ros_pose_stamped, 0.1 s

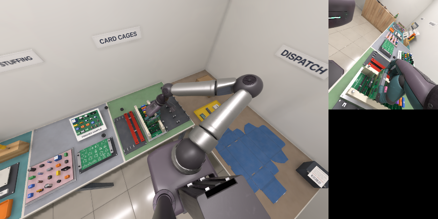R 365 75 172, 0 2 -100, -15 99 2, 22, tips 17 21 107, 17 71 108, 6 45 63, -10 42 56, -22 42 51. Base. Camera 7 128 823, 52 -19 -84, -34 -94 0
pose: {position: {x: 0.3653, y: 0.0746, z: 0.1719}, orientation: {x: -0.073, y: 0.997, z: 0.008, w: 0.003}}
gripper: {position: 0.0223}
thumb: {thumb_x: 0.0166, thumb_y: 0.0210, thumb_z: 0.1068}
index: {index_x: 0.0168, index_y: 0.0713, index_z: 0.1076}
middle: {middle_x: 0.0065, middle_y: 0.0453, middle_z: 0.0626}
ring: {ring_x: -0.0100, ring_y: 0.0422, ring_z: 0.0560}
little: {little_x: -0.0218, little_y: 0.0415, little_z: 0.0508}
base: {forward: 0.0000, left: 0.0000, turn_left: 0.000}

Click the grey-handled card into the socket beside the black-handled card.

pose: {position: {x: 0.3427, y: 0.0821, z: 0.1533}, orientation: {x: -0.073, y: 0.997, z: 0.010, w: 0.000}}
gripper: {position: 0.0073}
thumb: {thumb_x: 0.0172, thumb_y: 0.0287, thumb_z: 0.1047}
index: {index_x: 0.0178, index_y: 0.0648, index_z: 0.1054}
middle: {middle_x: 0.0065, middle_y: 0.0445, middle_z: 0.0631}
ring: {ring_x: -0.0105, ring_y: 0.0417, ring_z: 0.0566}
little: {little_x: -0.0214, little_y: 0.0416, little_z: 0.0507}
